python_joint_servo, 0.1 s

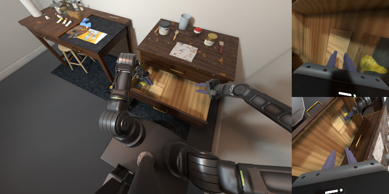R joints 68 33 72 121 -34 29 53, 527 -132 838, 37 53 -77, 44 63 64, 35. L joints 12 67 -26 68 -133 -66 129, 568 242 597, 1 -64 -77, -1 77 -64, 27. Torso joints 430. Camera 30 29 1419, 41 21 -89, 45 -89 0
right.servo_j([1.195, 0.579, 1.262, 2.113, -0.595, 0.510, 0.925])
right.gripper.move(0.035)
left.servo_j([0.211, 1.176, -0.457, 1.181, -2.319, -1.149, 2.252])
left.gripper.move(0.027)
torso.move(0.430)

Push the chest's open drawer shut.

left.servo_j([0.115, 1.028, -0.466, 1.431, -2.255, -1.019, 2.297])
left.gripper.move(0.000)
